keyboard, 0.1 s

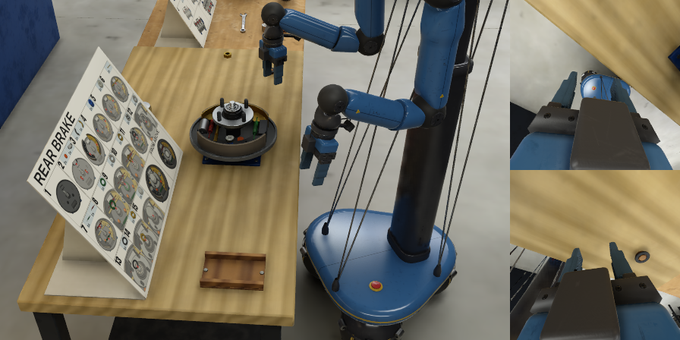R 49 1117 1876, 0 100 0, -54 0 84, 53. L 141 1089 1333, -19 98 -8, -39 0 92, 65. Base. Camera 2038, -1 63 78, 100 1 0

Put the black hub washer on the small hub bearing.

B -10 -20 0.9
